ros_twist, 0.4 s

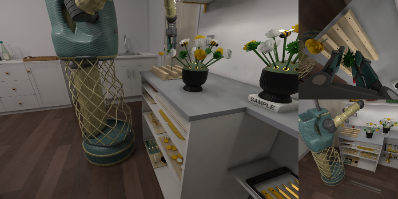R 633 163 1095, 7 -13 -99, 89 -45 12, 32. Base. Camera 723 -1100 1146, -21 89 -40, 97 22 -1

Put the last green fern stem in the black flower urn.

twist: {linear: {x: 0.073, y: -0.216, z: 0.018}, angular: {x: -0.44, y: -0.20, z: 0.23}}
gripper: {position: 0.030}
cmd_vel: {linear: {x: 0.000, y: 0.000}, angular: {z: 0.000}}
